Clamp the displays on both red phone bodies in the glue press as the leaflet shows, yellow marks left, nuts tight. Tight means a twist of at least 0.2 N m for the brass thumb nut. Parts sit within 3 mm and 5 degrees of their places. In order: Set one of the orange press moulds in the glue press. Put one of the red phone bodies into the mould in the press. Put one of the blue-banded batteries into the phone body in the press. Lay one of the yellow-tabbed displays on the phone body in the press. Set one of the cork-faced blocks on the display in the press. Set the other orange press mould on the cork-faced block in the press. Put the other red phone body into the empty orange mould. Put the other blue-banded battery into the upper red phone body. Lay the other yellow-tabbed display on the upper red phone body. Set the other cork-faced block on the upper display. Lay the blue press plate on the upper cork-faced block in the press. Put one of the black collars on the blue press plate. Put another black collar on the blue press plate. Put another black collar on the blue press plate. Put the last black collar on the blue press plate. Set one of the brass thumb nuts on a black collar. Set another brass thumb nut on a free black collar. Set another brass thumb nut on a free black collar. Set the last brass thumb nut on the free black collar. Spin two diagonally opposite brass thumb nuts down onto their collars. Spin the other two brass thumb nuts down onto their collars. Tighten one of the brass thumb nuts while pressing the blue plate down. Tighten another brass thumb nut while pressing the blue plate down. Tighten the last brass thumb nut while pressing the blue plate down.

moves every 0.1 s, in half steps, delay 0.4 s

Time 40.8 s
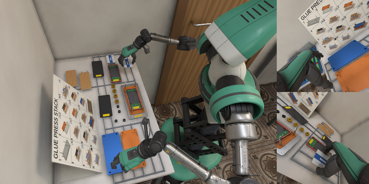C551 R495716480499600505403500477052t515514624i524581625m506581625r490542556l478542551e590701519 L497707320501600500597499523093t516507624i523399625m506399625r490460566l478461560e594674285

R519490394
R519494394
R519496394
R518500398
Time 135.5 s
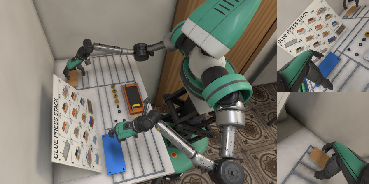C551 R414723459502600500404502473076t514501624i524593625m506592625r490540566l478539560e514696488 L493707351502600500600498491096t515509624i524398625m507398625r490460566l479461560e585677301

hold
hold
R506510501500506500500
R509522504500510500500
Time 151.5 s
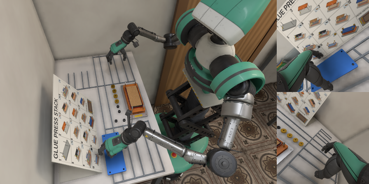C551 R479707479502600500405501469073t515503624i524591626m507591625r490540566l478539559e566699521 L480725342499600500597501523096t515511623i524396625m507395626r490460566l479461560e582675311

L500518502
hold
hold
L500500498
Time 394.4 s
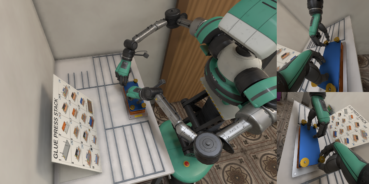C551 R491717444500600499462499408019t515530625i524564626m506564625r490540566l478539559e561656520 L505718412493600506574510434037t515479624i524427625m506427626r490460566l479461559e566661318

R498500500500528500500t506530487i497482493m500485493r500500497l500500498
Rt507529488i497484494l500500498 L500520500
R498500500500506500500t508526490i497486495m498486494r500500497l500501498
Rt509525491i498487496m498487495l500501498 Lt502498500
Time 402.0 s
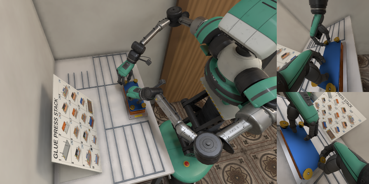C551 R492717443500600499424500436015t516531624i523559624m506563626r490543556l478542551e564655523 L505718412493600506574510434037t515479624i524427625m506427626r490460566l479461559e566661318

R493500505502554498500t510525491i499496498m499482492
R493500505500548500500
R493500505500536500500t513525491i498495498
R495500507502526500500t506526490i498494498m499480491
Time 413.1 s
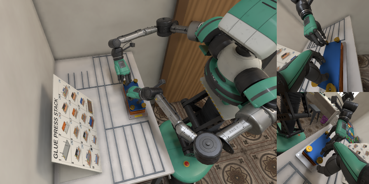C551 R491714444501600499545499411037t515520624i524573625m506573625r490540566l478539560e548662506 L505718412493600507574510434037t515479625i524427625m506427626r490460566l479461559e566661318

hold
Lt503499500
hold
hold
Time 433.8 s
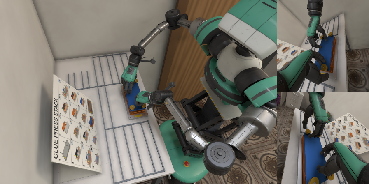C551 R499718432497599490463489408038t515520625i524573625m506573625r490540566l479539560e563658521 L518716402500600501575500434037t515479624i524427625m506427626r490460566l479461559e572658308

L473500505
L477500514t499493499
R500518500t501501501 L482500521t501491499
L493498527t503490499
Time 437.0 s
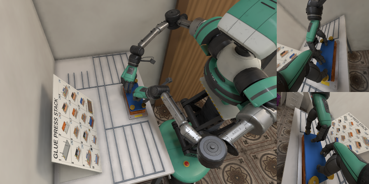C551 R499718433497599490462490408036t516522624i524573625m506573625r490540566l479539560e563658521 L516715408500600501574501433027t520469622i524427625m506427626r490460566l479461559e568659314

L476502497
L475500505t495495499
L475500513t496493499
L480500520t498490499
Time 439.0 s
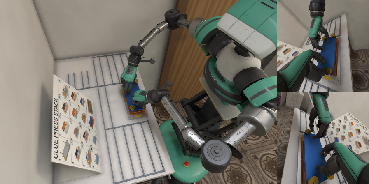C551 R499718432497599490462490408038t517521624i524573625m506573625r490540566l479539560e563658521 L514715402498600501575502434018t508460619i524427625m506427626r490460566l479461559e571658310

L496502501500410500500t487488500e471528566
Rt500502500 L500502500500428500500t489491499
L500500500498462500500
Rt500502500 L498500500498488500500
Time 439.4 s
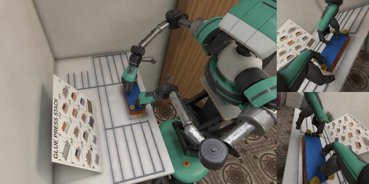C551 R500718432497599490462489408036t514522625i524573625m506573625r490540566l479539560e563658521 L519716402500600501598500482049t529491625i524427625m506427626r490460566l479461559e570662313

Lt499499500
hold
Rt500502500
hold
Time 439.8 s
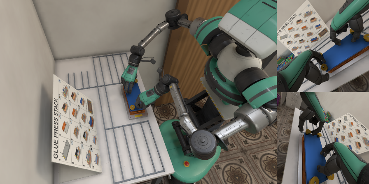C551 R499718432497599490462490408037t515521625i524573625m506573625r490540566l479539560e563658521 L519716402500600500597500523038t515480624i524427625m506427626r490460566l479461559e566667324

L496502499
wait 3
L494502499t500496500i500505500m500506500
Lt500490500i500510500m500511500
Lt500489500i500512500m500512500
Lt500490500i500505500m500506499
L496500499t500500501i500502500m500501499
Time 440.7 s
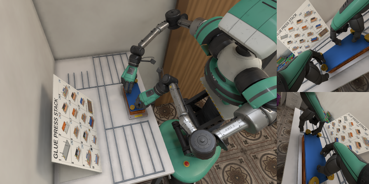C551 R499718432497599490462490408037t515521625i524573625m506573625r490540566l479539560e563658521 L519716402499600500597501523038t515480624i524427625m506427626r490460566l479461559e565667324

Lt501489497i498506498m500507497r500500499l500500499
Rt501502499 L496500499500504500500t503475490i497513495m499514494r500500497l500500497
L498502502500524500500t504466484i497517493m499517492l501500497
L496500501500548500500t503468486i498516494m499515493r500500497
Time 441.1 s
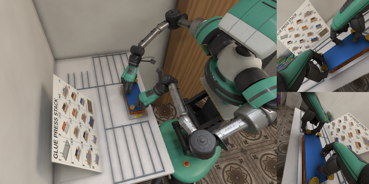C551 R499718432497599490462490408037t515521625i524573625m506573625r490540566l479539560e563658521 L518717402499600500597501523020t515472624i524437626m506437626r490460566l479461559e565667324

L496500499500560500500t503466485i498517494m500516493r500500497l501499498e518476453
R500518498t500502501 L496500499500562500500i497518494m500516493l500500498
Rt501502501 L496500501500564500500t503467486i497517494m500515494r500500497l500500498
L498500502502564500500t502470487i497515494m500513494r500500497l500500498
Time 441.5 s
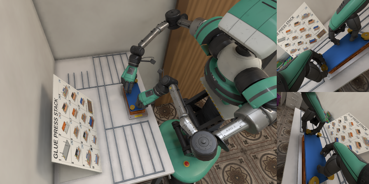C551 R499718432497599490463490408037t515521624i524573625m506573625r490540566l479539560e563658521 L518717402500600500599500511016t516469624i523438625m505439624r490460563l479461557e566667323

L498500502502564498500t502474490i497513495m501510495l500499498
L496500501500562498500t501478492i497511496m501509496r500499497l500499498
L498500502500562500500t501480493i497510497m501508497l500499498e503472486
Rt500503501 L498500502502562500500t500481494i498509497m501507497
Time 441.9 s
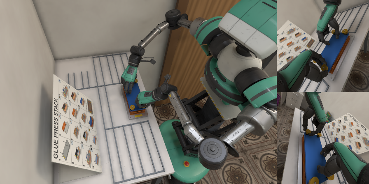C551 R499718432497599490463489408038t515520624i524573625m506573625r490540566l479539560e563658521 L518717402499600499596500471015t515470624i524439625m505441625r490460561l479460555e570662314

L498500502500564500500t500482494r499499499l500499499
L498500502500564500500t500483494i498509497
L500500502500564498500m500507497r499498499
Rt500503500 L500500502500562498500t500480494i498510497m500508497
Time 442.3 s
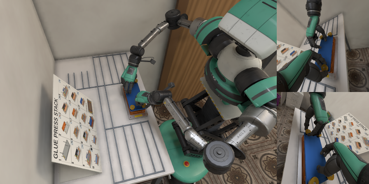C551 R499718432497599490463490408038t515520624i524573625m506573625r490540566l479539560e562658521 L518717402500600500569500428016t516470624i524438625m505440625r491459557l478459552e572658309

R502518500 L500500502500564500500t501476492i498512496m500510496
L500500502500564500500t501474490m500511495
L500500502500564500500t500475491
L502500500500564498500t500476492i497512496m499510496
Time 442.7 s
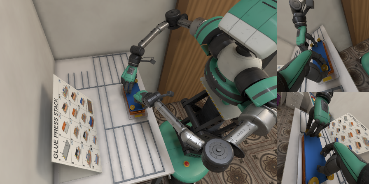C551 R499718432497599490462490408038t515520625i524573625m506573625r490540566l479539560e562658521 L518717402501600500529500404016t516471624i524438625m506440625r490458556l478458551e570656310

L502500500500564500500
L502500500498564500500t500478492i497511496m500509496
L500500500498564500500t499480493i497510497m500508497e470492557
L500500500498560500500t499481493m501507497
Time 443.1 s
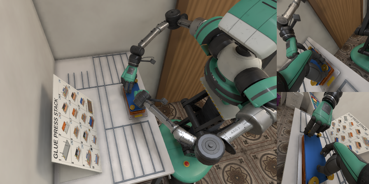C551 R499718432497599490462490408037t515521625i524573625m506573625r490540566l479539560e563658521 L518717402501600501484501401016t516470624i525439625m506440625r490457556l478458551e567660317

Rt500502499 L500500500498538500500t498481494i498509497
Lt498482494m501506498
Lt497481494
hold
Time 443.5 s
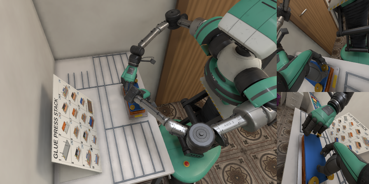C551 R499718432497599490462490408037t515521625i524573625m506573625r490540566l479539560e563658521 L518716402501600501446501416016t516470624i524439625m506440625r490457556l478458551e562660328

Lt498486496i499507498m500505498
Rt500502501 Lt499495499i500502499m500502499
L499502496t500501500i500499500m500499500
R502518498 L499502496498496500500t500501500i500498500m500498500
L499502496498482500500t500501500i499498500m500498500
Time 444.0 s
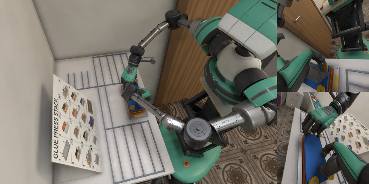C551 R499718432497599490462490408037t515521624i524573625m506573625r490540566l479539560e563658521 L518716403502600501433502426017t517471624i524439626m506440626r490457556l478458551e560660332

Rt499502501 L497502495500446500500t500502500i500497500m500498500
L497502495500410500500t500505500i500494500m500493500r500501501l500501501e537498416
L497502495500392500500t499508499i500491500m500488499r500501502l500500503
Rt500501500 L498500498500392500500t499505500m500490499r500502506l500501504
Rt500501500 L498500500500400500500t499502500m500495500r500501504l501503504
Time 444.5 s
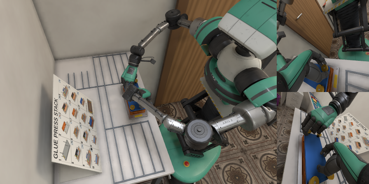C551 R499718432497599490462489408037t515522624i524573625m506573625r490540566l479539560e563658521 L518716403501600500441501419022t517473625i524436626m506437626r490457556l478458551e560660331

R500520500 L498500502500410502500i500499500l501502505
L500500502502414502500t499499500m500501500r500502503e521506476
L502502502502412500500r500502503e524554491
Rt500501500 L498502500502408500500r500501503l501500502e519570508
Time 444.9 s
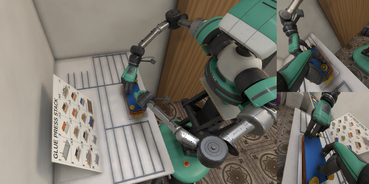C551 R499718432497599490462490408037t514521625i524573625m506573625r490540566l479539560e563658521 L518717402501600500512499401038t516480624i524427626m506426625r490459560l478459554e568659314

L496500499500398500500
R500518500 L496498501500390500500r500499501
L495500503500386500500r500499501
L496502501498390500500r500499501e463528582
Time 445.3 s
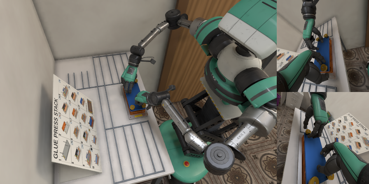C551 R499718432497599490462490408037t515521625i524573625m506573625r490540566l479539560e563658521 L518717402501600500563500422037t515479625i524427626m506427625r490461563l478461558e573660308

L498502500498424500500
L498502500498466502500r500500501
L498502500498492500500
hold
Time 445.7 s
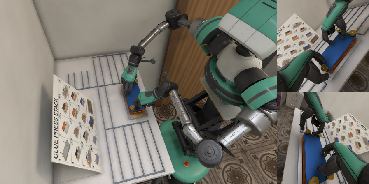C551 R499718432497599490462490408037t515521624i524573625m506573625r490540566l479539560e563658521 L518716402500600501599500489037t515479625i524427626m506427625r490460565l479461560e571671317

Lt500498500i500502500m500501500
Rt500501500 L496502499t500492500i500508500m500507500
L495504497498500498500t500488500i500513500m500512500e496492499
Lt500489500i500508500m500511500
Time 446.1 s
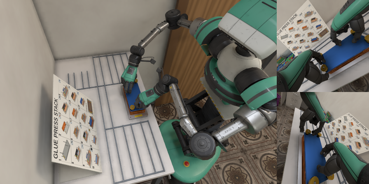C551 R499718432497599490463490408037t515521624i524573625m506573625r490540566l479539560e563658521 L518716402499600501597501523037t515479625i524427626m506427625r490460566l479461560e568673325

Lt500493498i499504499m500503499r500500499l500500499
Lt502480493i498507497m500505497r500500497l500500498
Lt503469486i497514494m500511493l500500497
Rt500500501 L496500499500502500500t504466484i498516493m499513493r500500497l501500497
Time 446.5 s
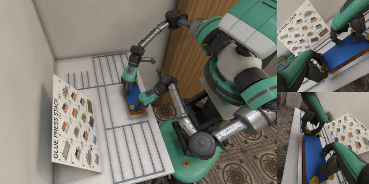C551 R499718432497599490463490408037t515521624i524573625m506573625r490540566l479539560e563658521 L518717402500600500597500523021t515472625i524436626m506435625r490460566l479461560e568673325

R500518498 L494498499500520500500i498516494r500500497
L494498499500544500500t504466484i497518493m499514494r500500497l501499498
L492498498500558500500r500500497l500499498
L492498498502564500500t501466484r500500497l500500498
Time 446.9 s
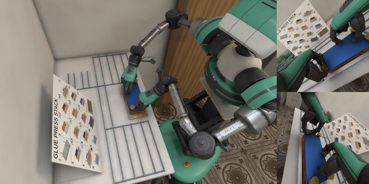C551 R499718432497599490463489408037t515521624i524573625m506573625r490540566l479539560e563658521 L518717402500600500597500523017t515469624i523437625m506437624r490460564l479461558e567672325

L494498501502564500500m501512495l500500498e517474454
Rt500501500 L496498501502564500500t496467484m501511495r500499498l500499498
L496498501500566500500
L496498501500566500500t495468486i499518494r500499498l500499498
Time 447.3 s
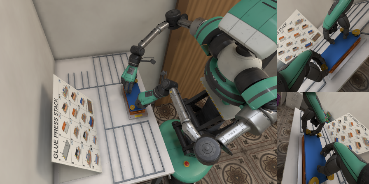C551 R499718432497599490463489408038t515520625i524573625m506573625r490540566l479539560e563658521 L518717402500600499600499491015t520468624i523437625m504440623r490460560l479460555e570671319

Rt500501500 L496498501502564500500
L496498501502564500500t494469486i499517494r500499499l500499499
L496498501502564500500t493470487i498515494m501510495
L496498501502564500500t492472488i497514495m501509496r499498499
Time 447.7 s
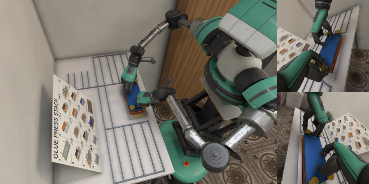C551 R499718432497599490462490408038t515521625i524573625m506573625r490540566l479539560e563658521 L518717402501600499588499452015t521468624i522437625m505439624r490460558l479459553e573666311

L496498501502564500500t491474489i497513495
L496498501500564500500i498512496m500509497
L496498501500564500500t493475490
Rt501501500 L496498501500564500500i498511496
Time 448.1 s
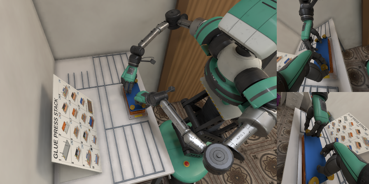C551 R499718432497599490462490408038t515520624i524573625m506573625r490540566l479539560e563658521 L518717402500600500553499415015t520468624i525438625m506439624r490459556l478458551e573662309

L495498503500564500500
L495498503500564498500t493476490e473500546
L495498503502552498500
L495498503502534500500t494474489m499510495
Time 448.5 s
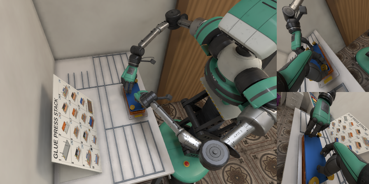C551 R499718432497599490463490408038t515520624i524573625m506573625r490540566l479539560e563658521 L518717402500600500509500400016t517469624i525439625m506437625r490457556l478458551e571662312

L495498503500524500500
L495498503500522500500
Rt500502501 L495498503500522500500t494472488i498513495m500512495
L495498503500522500500
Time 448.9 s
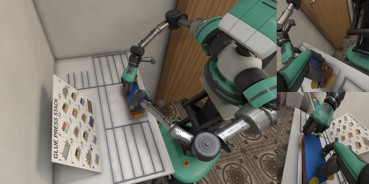C551 R499718432497599490463490408038t515520624i524573625m506573625r490540566l479539560e563658521 L518717402501600501470501405016t517469624i524439625m506437625r490457556l478458551e566663320

L495498503500522500500t494471487
L495498503500522500500
L497498504500522500500
Rt501502500 L497498505500524500500
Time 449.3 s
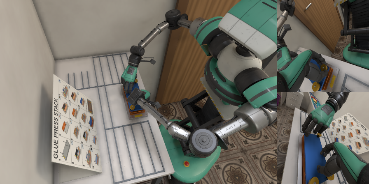C551 R499718432497599490463490408038t515520624i524573625m506573625r490540566l479539560e563658521 L518717402501600500456501410016t516469624i524439625m505437624r490457556l478458551e564664324

L497498505500524500500
L497498505500522500500
L497498505500514500500
hold
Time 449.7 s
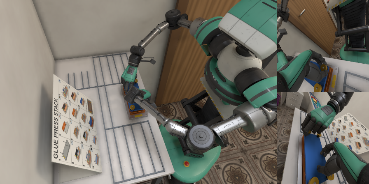C551 R499718432497599490463490408038t515520625i524573625m506573625r490540566l479539560e563658521 L519717402501600500445501417015t516469624i524439625m506437624r490457556l478458551e562663328

hold
L495498503500502500500t496482494i498507498m500508497
Rt501503500 Lt499497500i500501500m500501500
L495498503500496500500t500501500i500499500m500499500e498492498
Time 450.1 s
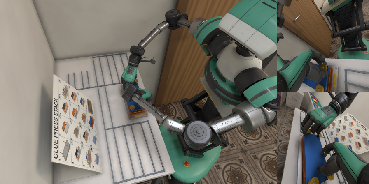C551 R499718432497599490463490408038t515520624i524573625m506573625r490540566l479539560e563658521 L518717402501600500434501425015t516469624i524439625m506437624r490457556l478458551e561663332

L496500501500484500500t499501500i500499500m500498500e503494484
L496502499500446500500t499501499i500498499
Rt500502500 L496502499500410500500t499502500i500498500m500498500
L498500498500394500500t499507500i500492500m500493500r500501502l500501502e544500413
